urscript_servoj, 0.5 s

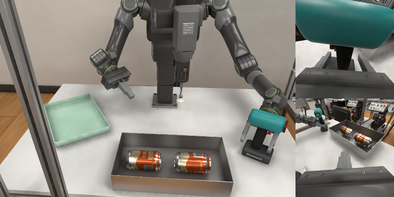R joints 33 20 94 59 -73 -32, 662 -159 158, 57 67 -47, 77 -64 0, 0. L joints 43 24 48 72 -45 -55, 796 295 60, 78 -46 -42, -49 -87 5, 80. Torso joints 666. Camera 1482 -18 657, -85 -8 -53, -8 100 -1
servoj([0.5725, 0.3538, 1.6467, 1.0330, -1.2780, -0.5649]) # right
rq_move(255) # right
servoj([0.7496, 0.4260, 0.8385, 1.2521, -0.7894, -0.9524]) # left
rq_move(70) # left
set_torso([0.666])

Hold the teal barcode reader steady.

servoj([0.5725, 0.3537, 1.6458, 1.0332, -1.2777, -0.5658]) # right
rq_move(254) # right
servoj([0.7531, 0.4281, 0.8280, 1.2653, -0.7908, -0.9604]) # left
rq_move(162) # left
